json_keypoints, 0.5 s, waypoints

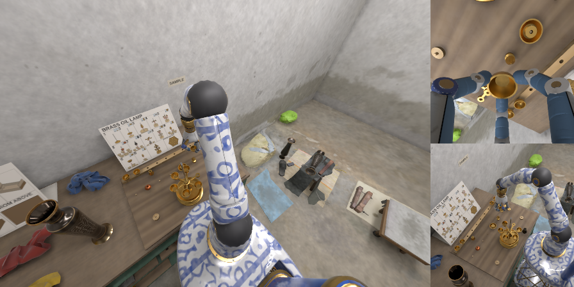R 509 -121 179, 1 0 -100, 99 10 1, 34, tips 0 -25 146, 22 12 146, -22 12 146. Base. Camera 2 104 826, 53 -40 -75, -60 -80 0
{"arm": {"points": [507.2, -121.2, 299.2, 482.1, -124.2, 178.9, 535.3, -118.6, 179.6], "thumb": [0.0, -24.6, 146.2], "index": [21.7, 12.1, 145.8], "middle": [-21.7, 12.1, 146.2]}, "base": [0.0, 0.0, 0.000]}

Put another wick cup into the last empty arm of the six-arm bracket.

{"arm": {"points": [386.7, -83.0, 340.5, 367.3, -85.5, 220.5, 406.4, -79.9, 220.5], "thumb": [0.0, -15.9, 143.2], "index": [9.9, 6.1, 141.0], "middle": [-9.8, 6.1, 141.2]}}
